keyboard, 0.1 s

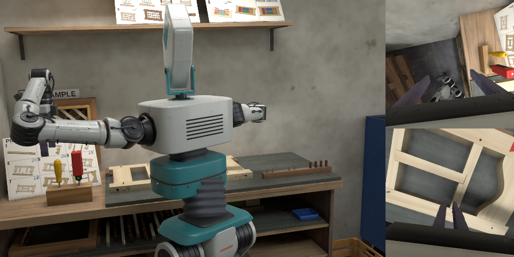R -2 524 1816, 0 100 0, 92 0 40, 18. L -540 314 1359, 0 100 0, -17 0 98, 128. Base. Camera 620, -1 19 98, 100 4 0

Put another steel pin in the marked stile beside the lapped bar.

R> d28 w7 e1
